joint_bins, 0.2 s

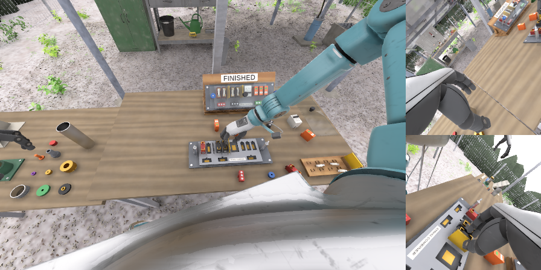R joints -60 140 7 114 56 19 17, 360 -230 78, 2 7 -100, 24 97 7, 17, tips 15 31 125, 21 63 126, 4 63 126. L joints 63 99 -59 119 100 -51 -11, 388 401 263, 1 0 -100, -87 50 -1, 66, tips 15 -6 124, 21 -88 125, 4 -87 125. Torso joints 384. Base. Head -18 57. Camera 111 -21 588, 52 -17 -84, -31 -95 0

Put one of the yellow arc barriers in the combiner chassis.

135 135 126 133 130 121 134 48 128 128 128 128 128 128 128 128 128 128 128 128 128 128 128 128 176 128 128 128 128 128 128 128 128 128 128 128 128 128 128 128
